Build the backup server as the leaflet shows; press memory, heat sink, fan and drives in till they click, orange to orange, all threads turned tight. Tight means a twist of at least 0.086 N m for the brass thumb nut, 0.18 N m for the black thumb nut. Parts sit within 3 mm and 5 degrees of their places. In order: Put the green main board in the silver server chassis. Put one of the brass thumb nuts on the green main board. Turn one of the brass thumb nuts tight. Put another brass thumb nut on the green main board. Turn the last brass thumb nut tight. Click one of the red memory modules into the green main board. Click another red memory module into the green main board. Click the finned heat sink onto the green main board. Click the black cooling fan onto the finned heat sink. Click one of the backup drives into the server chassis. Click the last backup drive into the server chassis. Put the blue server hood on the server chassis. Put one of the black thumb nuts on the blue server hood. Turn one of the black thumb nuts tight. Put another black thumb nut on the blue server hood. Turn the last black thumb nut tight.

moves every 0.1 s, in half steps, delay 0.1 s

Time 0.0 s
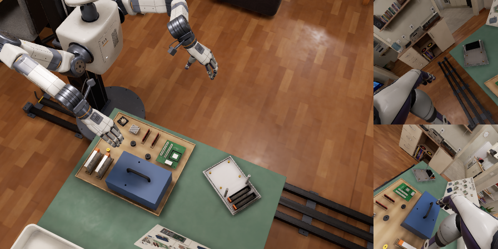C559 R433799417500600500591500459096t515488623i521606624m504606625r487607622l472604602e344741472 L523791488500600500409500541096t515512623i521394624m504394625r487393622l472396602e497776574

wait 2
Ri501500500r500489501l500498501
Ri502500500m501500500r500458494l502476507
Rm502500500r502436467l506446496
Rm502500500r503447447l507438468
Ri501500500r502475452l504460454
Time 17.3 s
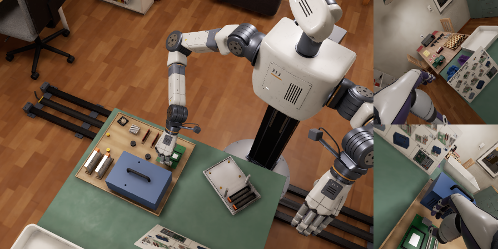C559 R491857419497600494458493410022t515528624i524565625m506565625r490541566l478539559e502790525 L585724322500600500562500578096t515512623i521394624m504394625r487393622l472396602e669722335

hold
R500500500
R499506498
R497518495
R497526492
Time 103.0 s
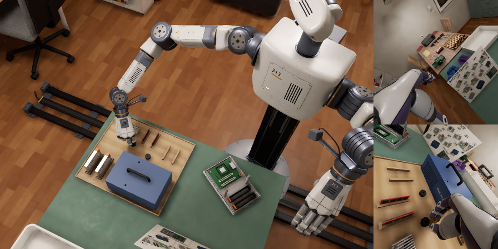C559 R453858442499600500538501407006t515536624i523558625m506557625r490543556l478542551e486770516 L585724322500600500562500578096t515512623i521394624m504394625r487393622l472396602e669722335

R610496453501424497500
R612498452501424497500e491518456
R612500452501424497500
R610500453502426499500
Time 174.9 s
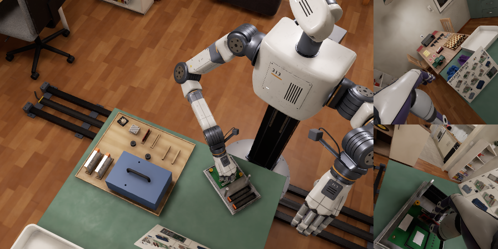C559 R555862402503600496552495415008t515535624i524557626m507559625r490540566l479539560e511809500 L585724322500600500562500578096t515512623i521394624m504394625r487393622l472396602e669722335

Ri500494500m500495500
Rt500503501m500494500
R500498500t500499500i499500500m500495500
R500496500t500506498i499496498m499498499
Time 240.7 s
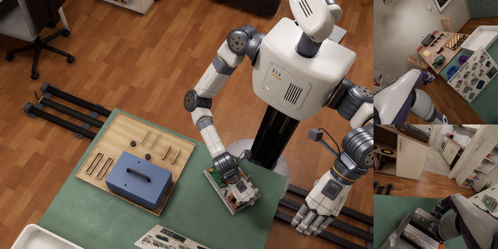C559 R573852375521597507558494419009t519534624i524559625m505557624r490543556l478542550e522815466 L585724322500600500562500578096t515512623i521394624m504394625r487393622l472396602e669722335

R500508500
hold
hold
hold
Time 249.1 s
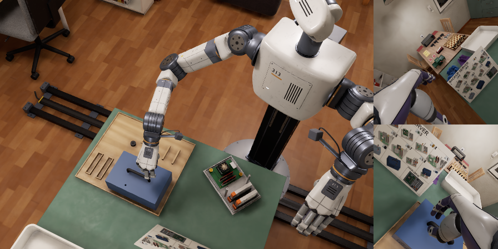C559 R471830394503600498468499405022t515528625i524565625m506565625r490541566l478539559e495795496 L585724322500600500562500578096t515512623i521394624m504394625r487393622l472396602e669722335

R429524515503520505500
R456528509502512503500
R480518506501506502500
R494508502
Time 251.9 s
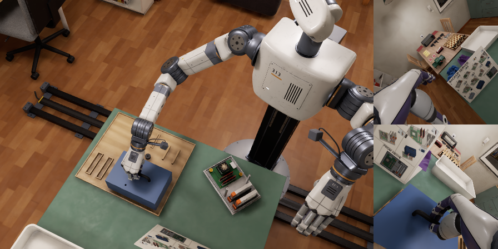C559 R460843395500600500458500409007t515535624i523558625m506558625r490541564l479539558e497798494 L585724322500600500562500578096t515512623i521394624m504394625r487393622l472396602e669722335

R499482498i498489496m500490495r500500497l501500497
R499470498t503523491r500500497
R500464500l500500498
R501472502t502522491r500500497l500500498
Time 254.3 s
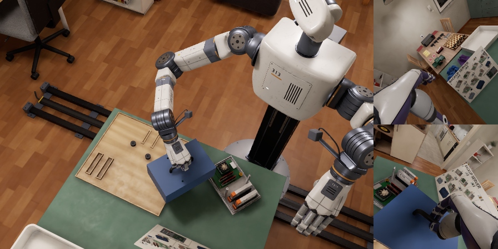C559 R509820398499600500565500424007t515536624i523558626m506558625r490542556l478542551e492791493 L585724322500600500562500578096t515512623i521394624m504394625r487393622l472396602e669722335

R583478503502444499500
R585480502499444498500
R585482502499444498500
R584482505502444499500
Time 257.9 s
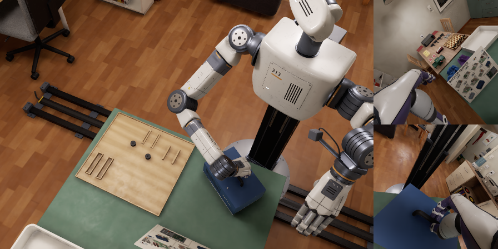C559 R561842396500600499586501552007t514536624i523557625m506557625r490542556l478542551e505796451 L585724322500600500562500578096t515512623i521394624m504394625r487393622l472396602e669722335

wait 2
R500502500t501511496i500495498m500494497
Rt500501500i500500501m500499500
Rt500498500i500502500m500502500
Rt500496500i500504500m500504500
Rt500492500i500509500m500509500r500499502l500499501
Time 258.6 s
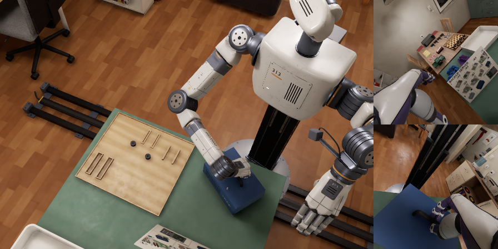C559 R561843396500600499586501552011t514533625i523559625m506559625r490542556l478542551e505796451 L585724322500600500562500578096t515512623i521394624m504394625r487393622l472396602e669722335

Rt501492500i500508500r500497503l500499503
Rt501495500i500505500m500505500r500498506
Rt501499500r500499504l501498506
R500494500m501500500r500500503l501500503
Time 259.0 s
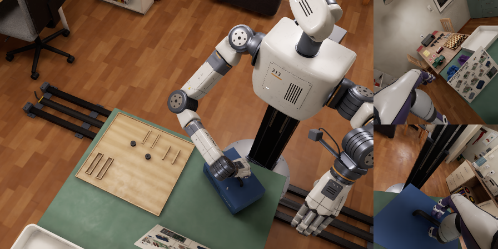C559 R561843396500600499586501552025t515526625i523567625m506567625r490540561l478540555e505797451 L585724322500600500562500578096t515512623i521394624m504394625r487393622l472396602e669722335

R497476502t500501500r500500502l500500503
R484460505500508500500r500500502l500500502
R451460517500526500500r500500502l501499503
R417472530501544497500t500496500i501504500m500504500r500500502l501499502
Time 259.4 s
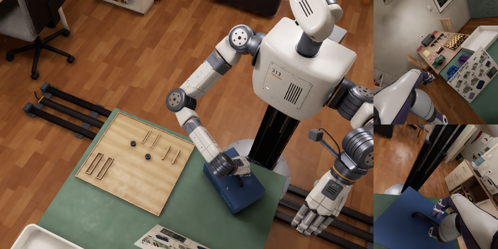C559 R557837397499600499589501545025t515527625i523567625m507567625r490540564l478539558e502795455 L586724321500600500562500578096t515512623i521394624m504394625r487393622l472396602e669722335

R393488541501556497500r500500502
R382502543501562497500r500500502
R382510543501562497500i500501500
R384514542501562497500e470470619
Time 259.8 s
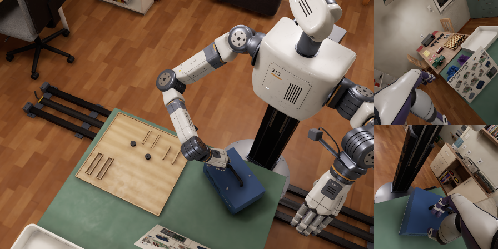C559 R537836404501600499600499510032t515523625i524571625m507571625r490540566l479539559e493792472 L585724322500600500562500578096t515512623i521394624m504394625r487393622l472396602e669722335

R386518541499562498500
R384522542499562498500
R385526543499560498500
R384528542500560500500
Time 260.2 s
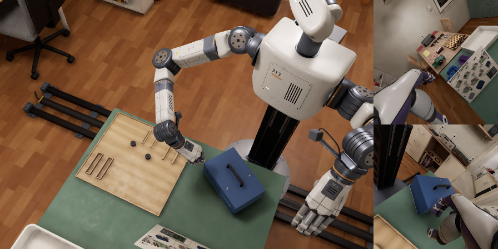C559 R510840413503600498592497461032t515523625i524571625m507571625r490540566l479539559e489785500 L585724322500600500562500578096t515512623i521394624m504394625r487393622l472396602e669722335

R386530541499560498500
R387534542499562498500
R388538541499560498500
R392540539498558501500
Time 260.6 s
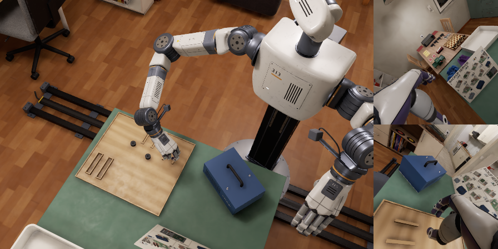C559 R487847421503600497567495426032t515523625i524571625m507571625r490540566l479539559e490780513 L585724322500600500562500578096t515512623i521394624m504394625r487393622l472396602e669722335

R400546536498554501500e506488527
R412550533498548501500e507500515
R439548523498534501500e508512505
R465542513500520500500
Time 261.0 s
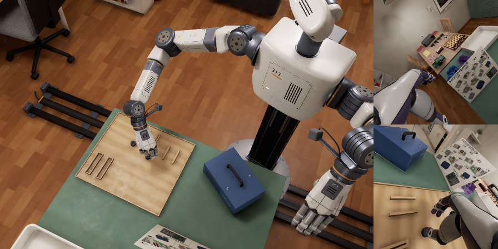C559 R468857428502600495538494408032t515523625i524571625m507571625r490540566l479539559e491780517 L585724322500600500562500578096t515512623i521394624m504394625r487393622l472396602e669722335

R486524504500508500500
hold
hold
R502502499
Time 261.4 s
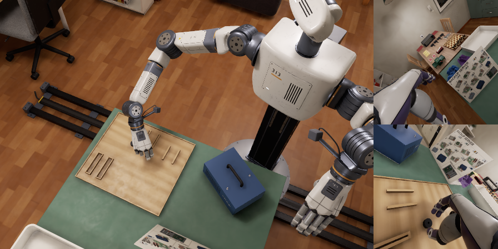C559 R467860428502600495535494406032t515523625i524571625m507571625r490540566l479539559e492781517 L585724322500600500562500578096t515512623i521394624m504394625r487393622l472396602e669722335

R501514497
R501526494
R501530494
R498530497
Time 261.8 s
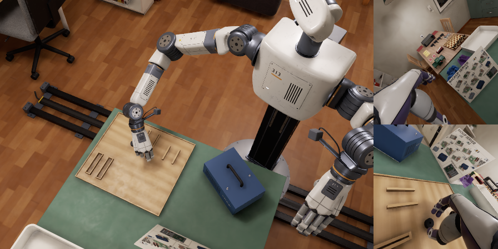C559 R467864427502600495535494407032t515523625i524571625m507571625r490540566l479539559e493784515 L585724322500600500562500578096t515512623i521394624m504394625r487393622l472396602e669722335

R499526498
R500520500t500506500i500495500m500495500
R502510499500498500500
R500504500t500506500i500495500m500495500
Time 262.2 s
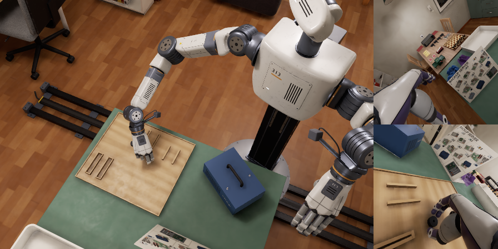C559 R467868427502600495536494407025t515527625i524567625m507567625r490540566l479539559e494787513 L585724322500600500562500578096t515512623i521394624m504394625r487393622l472396602e669722335

Rt500505500i500495500m500495500
Rt500505500i500495500m500495500
Rt500501500i500499500m500499500
Rt501507498i499497499m500497499r500500499
R500496500t501514495i499494498m499495497r500500497l500500498
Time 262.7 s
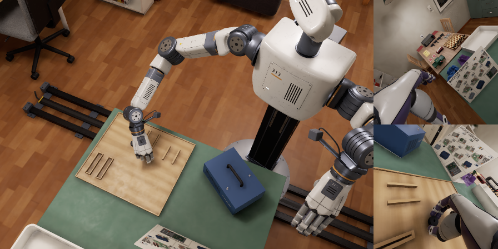C559 R466868427502600495536494407021t515529625i524564626m507564626r490540566l479539559e494787513 L585724322500600500562500578096t515512623i521394624m504394625r487393622l472396602e669722335

R500488500t502519493i499492497m499492496l501500497
R500478500t501517494i499491497r500500497
R500476500t501517495i498490497m500492497r500500497l501501497
R500484500r500500497
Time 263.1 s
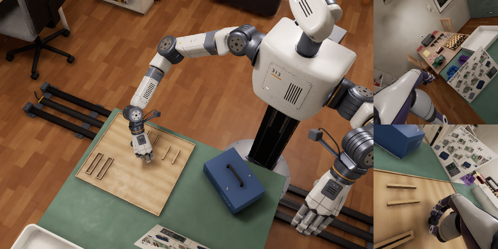C559 R466865427502600495536494407017t515532624i524564625m506564625r490540563l479539557e493785514 L585724322500600500562500578096t515512623i521394624m504394625r487393622l472396602e669722335

R500492500r500500497l500500498
R500498500r500500497l500500498
hold
Rr500501497l500501498
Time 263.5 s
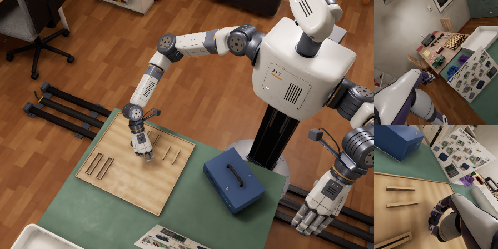C559 R467864427502600495536494407018t515531624i524564625m506563625r490540559l479540554e493784514 L585724322500600500562500578096t515512623i521394624m504394625r487393622l472396602e669722335

R508494497500496500500
R521480489500488500500
R541468476500472500500r500501499l500501499
R564462463500456500500
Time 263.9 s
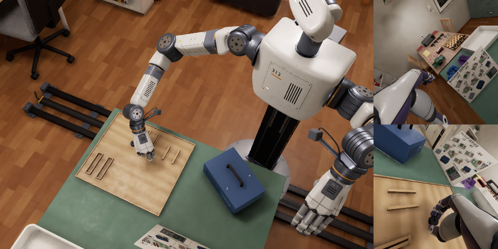C559 R471860425502600495545494411018t515531624i524564625m506563625r490541557l479541552e492784514 L585724322500600500562500578096t515512623i521394624m504394625r487393622l472396602e669722335

R582462454500444500500e488502463
R591462449500438500500r499501499l500501499e486506449
R596464445500436500500
R597466444500434500500
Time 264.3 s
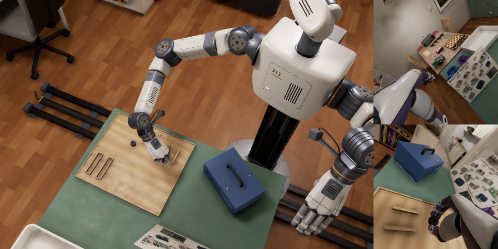C559 R489852415504600496577495437018t515531624i524564625m506563625r490542556l478542551e490785504 L585724322500600500562500578096t515512623i521394624m504394625r487393622l472396602e669722335

R598468446502432499500
R597470444502434499500
R599470443502434499500
R597472444500434500500
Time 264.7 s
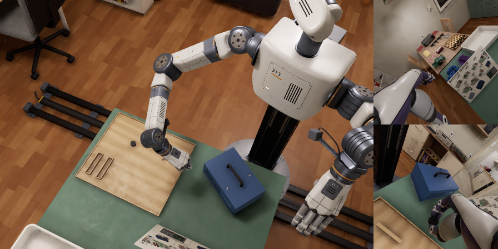C559 R510846404505600499598495480018t515531624i524564625m506563625r490542556l478542551e490790486 L585724322500600500562500578096t515512623i521394624m504394625r487393622l472396602e669722335

R600474445500432500500
R600476445502432499500e522502379
R602476444502432499500
R601478442500432500500
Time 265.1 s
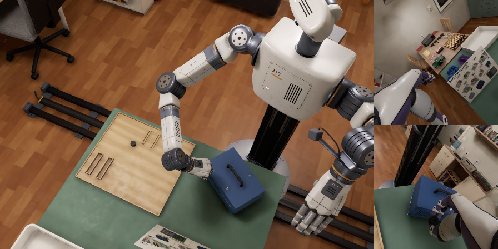C559 R528842395505600501597495522018t515531624i524564625m506563625r490542556l478542551e493791468 L585724322500600500562500578096t515512623i521394624m504394625r487393622l472396602e669722335

R597482444500434500500
R592488450500440500500
R575496458500450500500e548472405
R554504470500464500500e532466427
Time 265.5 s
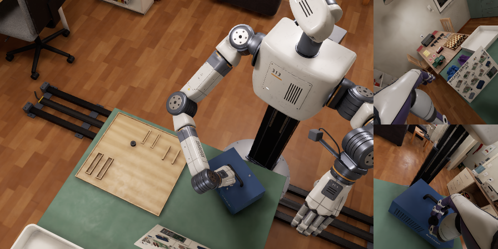C559 R549839383504600503575495566018t515531624i524564625m506563625r490542556l478542551e507788439 L585724322500600500562500578096t515512623i521394624m504394625r487393622l472396602e669722335

R530508483500480500500e517474456
R513506494500492500500
hold
hold
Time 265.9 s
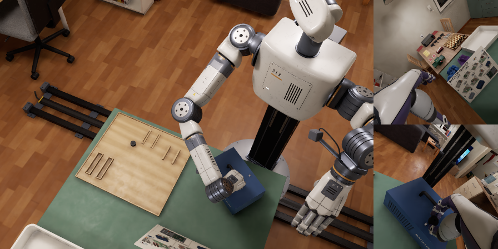C559 R553840381503600504569495573018t515531624i524564625m506563625r490542556l478542551e509785433 L585724322500600500562500578096t515512623i521394624m504394625r487393622l472396602e669722335

hold
R498514501501500502500e498494497
R497526499e497488492
R497526499499500503500e500492493
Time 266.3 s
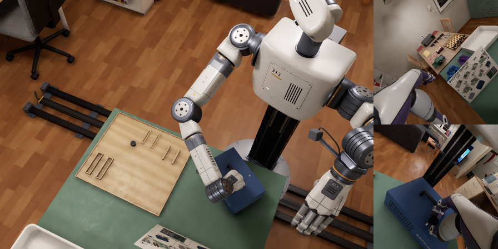C559 R553842381503600504569495572018t515531624i524564625m506563625r490542556l478542551e509784432 L585724322500600500562500578096t515512623i521394624m504394625r487393622l472396602e669723335

R498518501499500503500
R498516501
R500514500500508500500
R498510501500550500500
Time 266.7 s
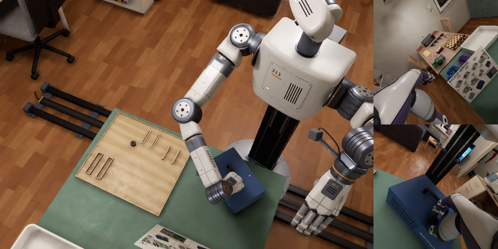C559 R553846381502600504570496571017t515531624i524564625m506563625r490542556l478542551e509784432 L585724322500600500562500578096t515512623i521394624m504394625r487393622l472396602e669722335

R498504504500594500500
R498502504500618500500e444530608
R498502504499624498500
R499502503499624498500
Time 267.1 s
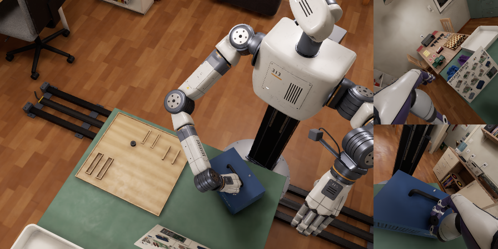C559 R552846382504600502600496505017t514531624i524564625m506563625r490542556l478542551e499790451 L585724322500600500562500578096t515512623i521394624m504394625r487393622l472396602e669722335

R500502504500618500500
R500502504500610500500
R502502503499602498500
R502502503497598499500
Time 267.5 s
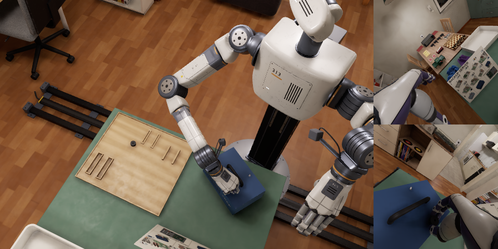C559 R553846382504600499574497433017t513531624i524563625m506564625r490542556l478542551e495794470 L585724322500600500562500578096t515512623i521394624m504394625r487393622l472396602e669722335

R502502503497598499500
R504502502498602501500
R506502501500608500500
R504502500500618500500
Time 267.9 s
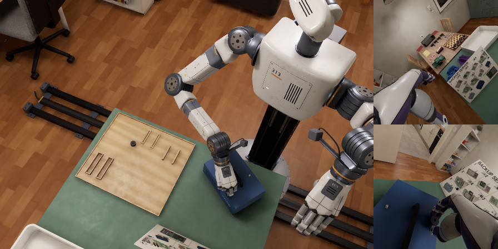C559 R553846382503600496512496401017t513531624i524563625m506564625r490542556l478542551e506807479 L585724322500600500562500578096t515512623i521394624m504394625r487393622l472396602e669722335

R504502500500626500500t505517495r500501500
R504502500501628502500
R504502500501594502500
R503502501499544503500
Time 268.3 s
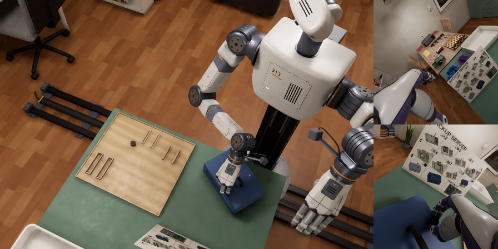C559 R553846382500600495437496422017t514531624i524564625m506564625r490543556l478542551e532821476 L585724322500600500562500578096t515512623i521394624m504394625r487393622l472396602e669722335

hold
hold
hold
R503500501502500503500t502511497i499493498m500495498
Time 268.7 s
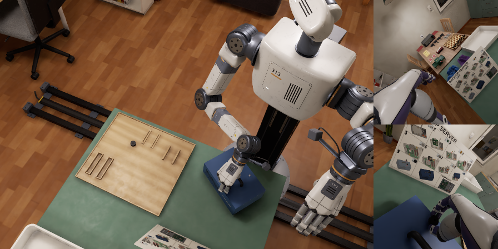C559 R553846382499600495434495425017t514532624i524564625m506564625r490543556l478542551e534822475 L585724322500600500562500578096t515512623i521394624m504394625r487393622l472396602e669722335

Rt500502500i500498500m500499500
R500500500502500503500t500498500i500501500m500501500
R500500500501492502500t500496500i500503500m500503500
R500500500500452500500t500496500i500505500m500504500e441480519
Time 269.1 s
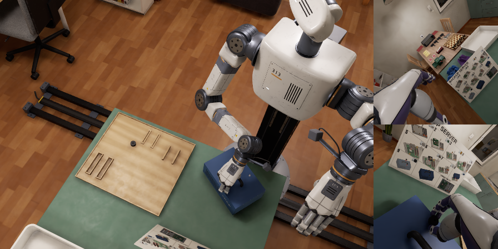C559 R553846382496600496435495424022t514529624i524566626m506566625r490543556l478542551e534822474 L585724322500600500562500578096t515512623i521394624m504394625r487393622l472396602e669722335

R498500501500406500500m500504500
R495500503500380500500t500498500i500502500
R494500502500376500500t500498500m500500499r500499502l500499502
R496498500501384497500t501498500m500499500r500499504l500499503
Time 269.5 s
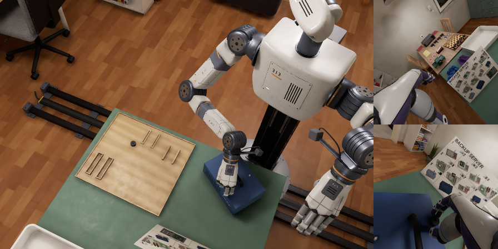C559 R553847382499600495504495400028t514526624i524569626m506569625r490542556l478542551e510810480 L585724322500600500562500578096t515512623i521394624m504394625r487393622l472396602e669722335

R497496499501390497500r500497505l501498506
R496496498500396496500r500499506l500499503
R495496496498400497500l501498504
R494498494499402498500r500500504l501498503
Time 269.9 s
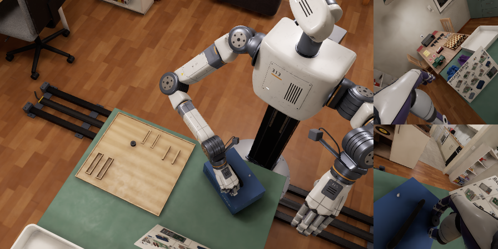C559 R553846383502600497565496424029t515525624i524569626m506568625r490540562l478540556e496796474 L585724322500600500562500578096t515512623i521394624m504394625r487393622l472396602e669722335

R497498495501400497500r500500502l501499503
R500498496501394497500r500500502
R502498496501386497500
R502498496500378500500t500503500i500496500m500498500l500500501
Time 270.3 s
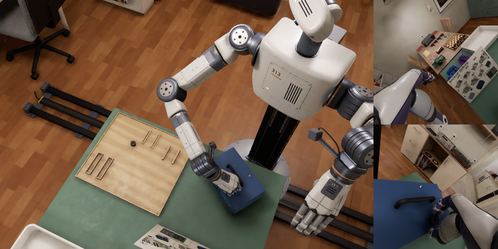C559 R552846382505600499600495496029t515525624i524569626m506568625r490540566l479539559e496788454 L585724322500600500562500578096t515512623i521394624m504394625r487393622l472396602e669722335

R502496496500374500500t500505500i500494500m500495500
R502498496503374501500t500505500i500494500m500495500
R502498496503410501500t500505500i500494500m500495500
R501498497501458502500t500499500i500494500m500500499
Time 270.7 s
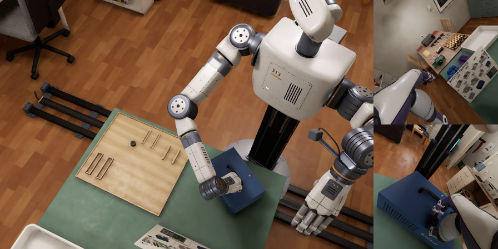C559 R553846381504600503576495565021t515528625i524564626m506564626r490540566l479539560e505784437 L585724322500600500562500578096t515512623i521394624m504394625r487393622l472396602e669722335

R498498501500524500500t500505499i499496499m500498499e485500517
R498500504500580500500t501512496i498493497m500496498r500500497l501501498
R495502503500616500500t502519494i498491496m500492497
R498500504500626500500t503517495r500500497l501500497e443526618
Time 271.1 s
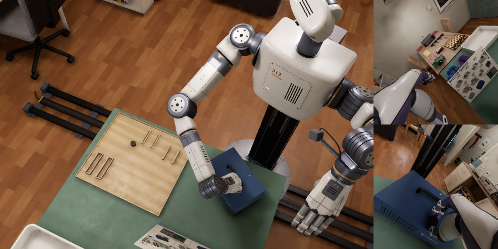C559 R553846381504600501594495533018t514530624i524563626m506563625r490540564l479540558e501786444 L585724322500600500562500578096t515512623i521394624m504394625r487393622l472396602e669722335

R500500504500622500500t504516495i498490497m500492497r500500497l501500497
R500500504499616498500
R500498504499610498500r500500497l500500498
R500498504499602498500r500500497l500500498e496526581
